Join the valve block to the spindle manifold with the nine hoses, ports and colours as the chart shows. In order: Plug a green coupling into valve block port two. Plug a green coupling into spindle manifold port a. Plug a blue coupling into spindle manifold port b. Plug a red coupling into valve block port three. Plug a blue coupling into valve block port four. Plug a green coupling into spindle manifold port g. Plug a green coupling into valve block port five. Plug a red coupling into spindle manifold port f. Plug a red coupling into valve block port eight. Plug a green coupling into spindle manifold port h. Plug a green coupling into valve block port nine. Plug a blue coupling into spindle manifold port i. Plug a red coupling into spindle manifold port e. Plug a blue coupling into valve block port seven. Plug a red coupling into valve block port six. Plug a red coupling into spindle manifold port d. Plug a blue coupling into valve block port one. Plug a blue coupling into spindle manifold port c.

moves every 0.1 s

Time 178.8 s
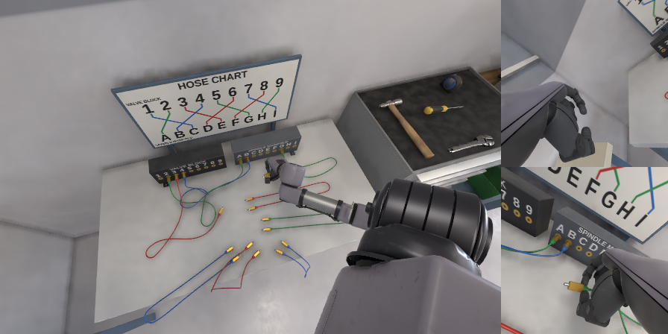C561 R517708354489599498479500598001t515534608i522555609m505545564r488542557l472539552e592641282 L403649201451586512563545437011t516472608i523434609m505457574r489460566l473462559e505645138 E442562

hold
hold
R498500499499503501500t502505498i500495497
R495500497498508502500t502506498m500500499r500501500l500501499
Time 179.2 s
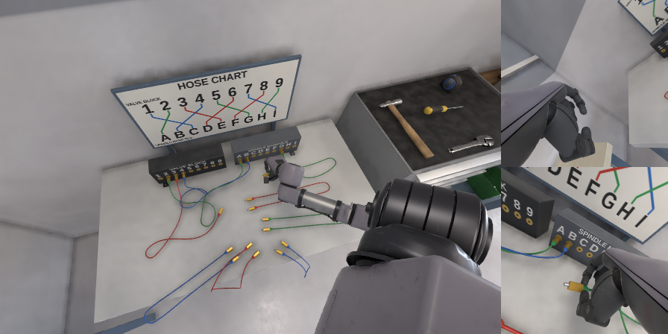C561 R516707353487599497481501598001t515534608i522555609m505545564r488542557l472539552e591642282 L403649201451586512563545437011t516472608i523434609m505457574r489460566l473462559e505645138 E442562

R489500495496514502500t502507498i500494497
R485500493493520503500t501507498r500501499
R480500491491527504500t501507497i499493497
R477500489490532505500t501508496i499492495
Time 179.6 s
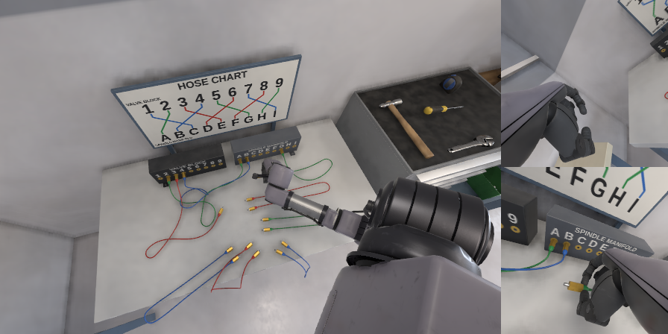C561 R510707350481598492513511599000t515535608i522555610m505545563r488543556l472540551e581647278 L403649201451586512563545437011t516472608i523434609m505457574r489460566l473462559e505645138 E442562

R475500488489534506500t502510496i499491495
R476500489490533505500t502511495i499490494
R477500489489532505500t503512494i499488493
R476500488489532505500t503513493i499487492
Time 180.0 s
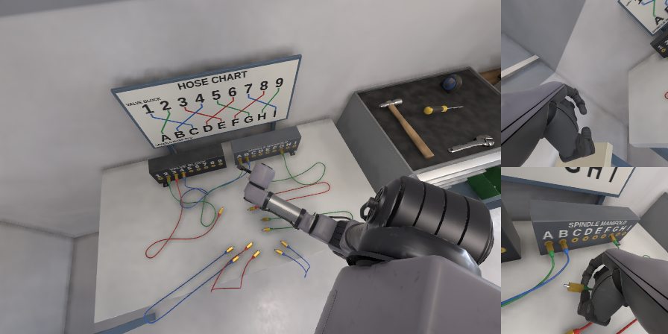C561 R500707345468594489554527580000t514536607i522555609m505545563r488543556l472540551e565652275 L403649201451586512563545437011t516472608i523434609m505457574r489460566l473462559e505645138 E442562

R476500488489534505500
R475500487489534505500t504513494
R479500489490529504500
R482500491492524504500
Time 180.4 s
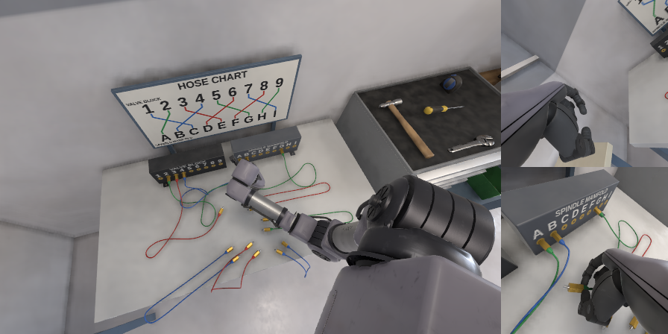C561 R490707340457590493580541544000t514536607i522555609m505545563r488543556l472540551e550653275 L403649201451586512563545437011t516472608i523434609m505457574r489460566l473462559e505645138 E442562

R488500494494517503500t504511495i499489493
R493500496496510502500t504509496i499490494
R497500498498505500500t503505498i499494497
hold
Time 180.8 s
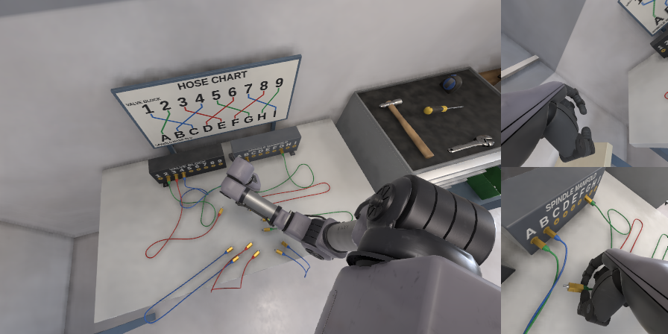C561 R487707339455589495584544531000t514535608i522555610m505545563r488543556l472540551e546652276 L403649201451586512563545437011t516472608i523434609m505457574r489460566l473462559e505645138 E442562

hold
hold
B501501500
B506506499
B515516499
